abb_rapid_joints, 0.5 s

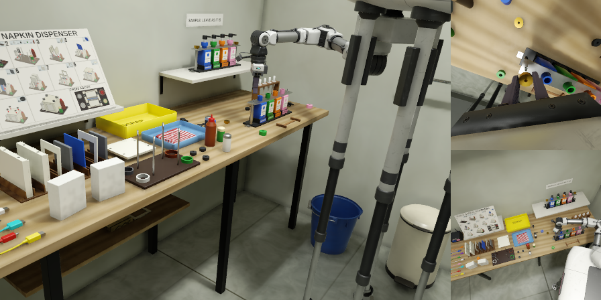R joints 8 97 -90 113 97 -87 -147, 542 340 168, -1 0 -100, 95 -32 -1, 27. Torso joints 656. Base. Camera -1062 1085 581, 86 -34 -38, -33 -94 8
MoveAbsJ [8.4,97.5,-89.7,112.7,97.4,-87.3,-147.4], vmax, fine, tool0;
g_MoveTo 26.7;
Set_torso [656.1];
Set_base [0.0,0.0,0.0];

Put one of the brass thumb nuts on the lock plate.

MoveAbsJ [8.2,95.0,-92.6,113.3,93.3,-85.3,-146.7], vmax, fine, tool0;
g_MoveTo 0.3;
Set_base [0.0,-0.1,0.0];
